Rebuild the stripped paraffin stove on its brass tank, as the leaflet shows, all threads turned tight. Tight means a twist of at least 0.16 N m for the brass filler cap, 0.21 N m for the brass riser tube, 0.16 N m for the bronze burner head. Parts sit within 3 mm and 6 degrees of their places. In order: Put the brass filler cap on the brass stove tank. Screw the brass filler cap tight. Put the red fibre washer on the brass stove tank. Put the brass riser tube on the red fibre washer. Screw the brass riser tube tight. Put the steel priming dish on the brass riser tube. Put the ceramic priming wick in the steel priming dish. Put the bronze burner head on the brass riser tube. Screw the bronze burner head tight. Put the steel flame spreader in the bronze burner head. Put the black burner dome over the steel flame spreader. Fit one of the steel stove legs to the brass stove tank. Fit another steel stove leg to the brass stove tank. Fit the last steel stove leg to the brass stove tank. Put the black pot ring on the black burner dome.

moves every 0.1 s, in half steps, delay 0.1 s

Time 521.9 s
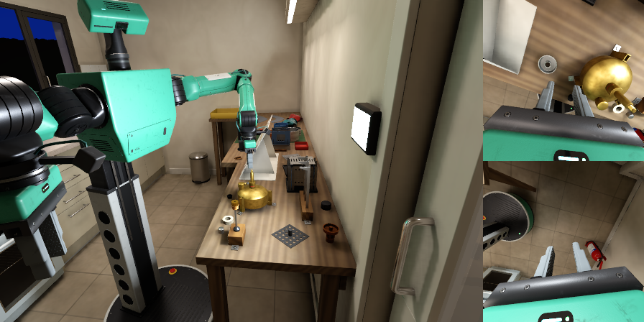C521 R431562321500600500528500404034e340525329 L506610519500600500524500403035e497519604

L497536545500430500500
L497536539500444500500
L498538534500460500500
L496544530500474500500
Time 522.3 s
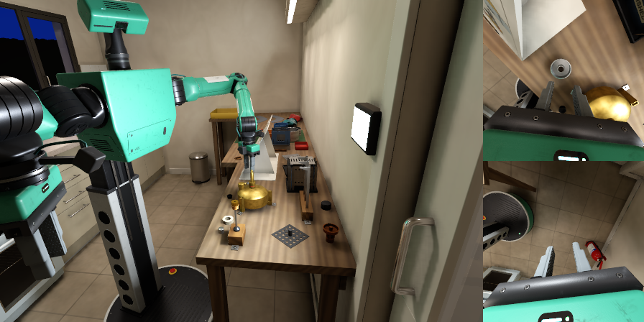C521 R431562321500600500528500404034e340525329 L505618527500600500563500422035e491524610

L497544521500486500500
L498534510e498522501
L497518503
L497506503
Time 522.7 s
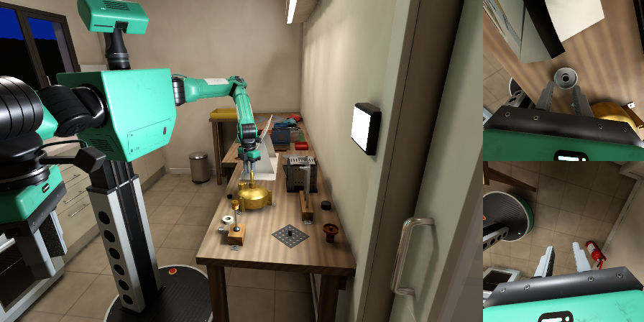C521 R431562321500600500528500404034e340525329 L505626530500600500568500427035e491527610

L498500501
hold
hold
hold
